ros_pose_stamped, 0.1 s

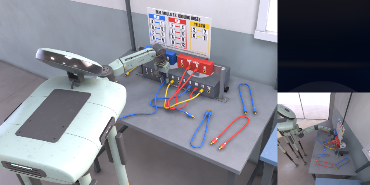R 891 -133 64, 19 -5 -98, -29 -96 0, 20. Base. Camera -675 -620 1210, 73 32 -60, 32 -94 -11
pose: {position: {x: 0.8909, y: -0.1328, z: 0.0639}, orientation: {x: 0.984, y: -0.145, z: 0.100, w: 0.013}}
gripper: {position: 0.0199}
base: {forward: 0.0000, left: 0.0000, turn_left: 0.000}

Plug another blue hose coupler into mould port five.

pose: {position: {x: 0.8905, y: -0.1323, z: 0.0636}, orientation: {x: 0.984, y: -0.145, z: 0.103, w: 0.013}}
gripper: {position: 0.0305}
base: {forward: -0.0003, left: 0.0001, turn_left: 0.000}
